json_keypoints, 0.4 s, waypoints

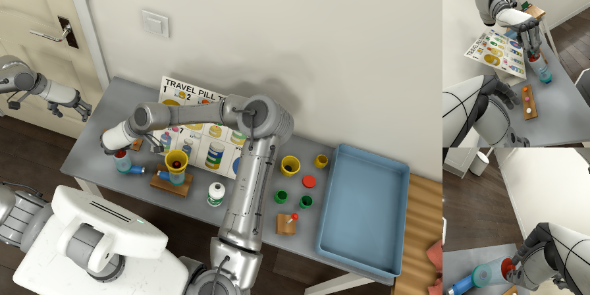R 396 216 994, 18 19 -97, -71 71 1, 4, tips 16 35 135, 17 62 136, 7 48 73, -11 45 65. L 446 410 996, 0 0 -100, -38 92 0, 62, tips 12 -11 134, 26 -89 135, 7 -90 135, -11 -43 71. Camera -1 -180 2070, 45 8 -89, 36 -93 9
{"right": {"points": [374.7, 193.2, 1110.0, 404.6, 207.0, 994.0, 387.7, 224.1, 994.2], "thumb": [15.9, 34.8, 134.8], "index": [17.3, 62.2, 135.9], "middle": [6.9, 47.8, 73.3], "ring": [-10.8, 44.9, 65.2]}, "left": {"points": [445.7, 409.7, 1116.4, 430.3, 447.4, 996.3, 461.7, 371.9, 996.4], "thumb": [12.2, -11.4, 133.6], "index": [25.9, -89.2, 135.0], "middle": [6.7, -89.7, 135.0], "ring": [-10.8, -43.4, 71.4]}}

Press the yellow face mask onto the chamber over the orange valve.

{"right": {"points": [382.7, 179.3, 1150.8, 415.1, 186.9, 1033.7, 384.1, 214.2, 1034.2], "thumb": [13.9, 22.5, 134.1], "index": [16.0, 76.7, 135.2], "middle": [7.0, 46.7, 78.2], "ring": [-10.8, 43.7, 69.9]}, "left": {"points": [445.8, 409.8, 1116.2, 430.3, 447.6, 996.1, 461.8, 371.8, 996.2], "thumb": [12.4, -11.5, 133.6], "index": [26.1, -89.3, 134.8], "middle": [6.6, -89.2, 135.0]}}
